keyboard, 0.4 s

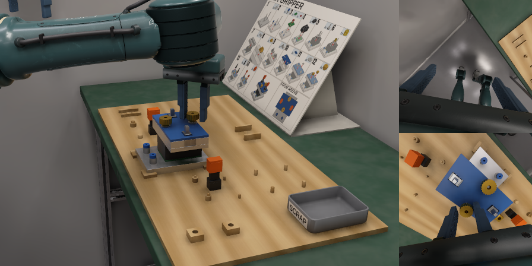R -7 376 959, 0 100 0, -95 0 30, 30. L -402 229 1250, 0 100 0, 82 0 -57, 110. Base. Camera 484, 1 40 92, 100 -1 0

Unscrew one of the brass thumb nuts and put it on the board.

R> e49
